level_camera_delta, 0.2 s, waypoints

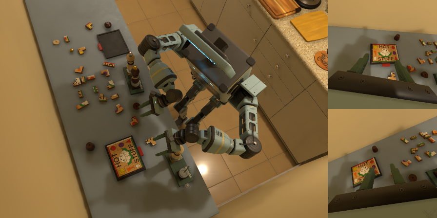R 10 1246 589, -76 63 -15, -20 0 98, 43. L 94 1251 392, -75 64 -15, -19 0 98, 73. Base. Camera 1514, 9 90 44, 99 -10 0

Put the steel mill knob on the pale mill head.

R500500500500499499500 L500500500501500500500 B509478430
